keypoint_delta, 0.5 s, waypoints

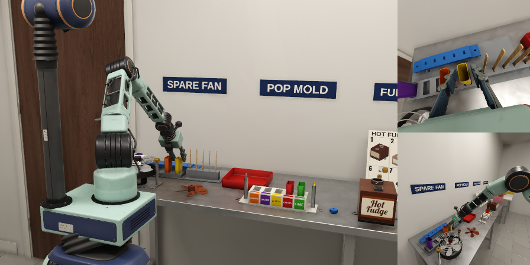R -97 514 1879, 19 74 64, 96 1 -30, 42. Base. Camera 615, 0 20 98, 100 0 0

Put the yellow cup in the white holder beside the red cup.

R500500500516499495482499506 B500500500
